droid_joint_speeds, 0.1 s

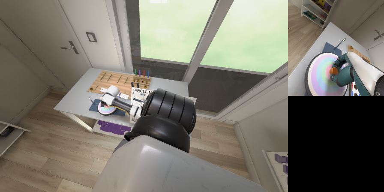R joints 4 20 93 20 -60 1, 474 -348 856, 0 0 -100, 100 0 0, 16, tips 16 29 124, 24 61 125, 5 59 125, -10 43 56, -22 42 51. Torso joints 455. Base. Head -67 53. Camera 19 -72 1549, 23 -55 -80, -92 -39 0

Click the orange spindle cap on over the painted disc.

[0.00, 0.00, 0.00, 0.00, 0.00, 0.00, 0.98, -0.011, -0.149, 0.060, 0.010, 0.081, 0.030, 0.000, 0.061, 0.031, 0.000, 0.000, 0.000, 0.000, 0.000, 0.000, 0.000, 0.000, 0.000, 0.00, 0.00, 0.00]
